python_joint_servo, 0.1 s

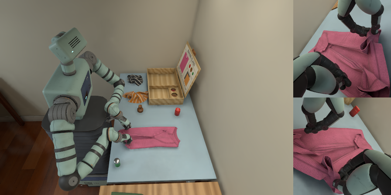R joints 10 55 -45 136 36 -77 68, 318 -177 41, 0 0 -100, 92 39 0, 0, tips 14 35 102, 16 48 104, 4 48 104. L joints 44 15 -77 114 42 -113 112, 310 -64 41, -1 0 -100, -95 32 1, 0, tips 11 -50 97, 17 -37 101, 3 -42 103. Torso joints 277. Base. Camera 421 -772 1042, 3 72 -70, 100 -2 2
right.servo_j([0.179, 0.964, -0.784, 2.374, 0.624, -1.349, 1.178])
right.gripper.move(0.000)
right.move_thumb(0.014, 0.035, 0.102)
right.move_index(0.016, 0.048, 0.104)
right.move_middle(0.004, 0.048, 0.104)
left.servo_j([0.760, 0.263, -1.341, 1.989, 0.729, -1.980, 1.957])
left.gripper.move(0.000)
left.move_thumb(0.011, -0.050, 0.097)
left.move_index(0.017, -0.037, 0.101)
left.move_middle(0.003, -0.042, 0.103)
torso.move(0.277)
base.move(0.000, 0.000, 0.000)

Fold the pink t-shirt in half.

right.servo_j([0.200, 0.968, -0.773, 2.375, 0.656, -1.362, 1.180])
right.move_thumb(0.015, 0.054, 0.093)
right.move_index(0.017, 0.033, 0.097)
right.move_middle(0.004, 0.043, 0.101)
left.servo_j([0.770, 0.264, -1.319, 1.990, 0.749, -1.985, 1.944])
left.move_thumb(0.015, -0.057, 0.093)
left.move_index(0.016, -0.029, 0.097)
left.move_middle(0.004, -0.038, 0.101)
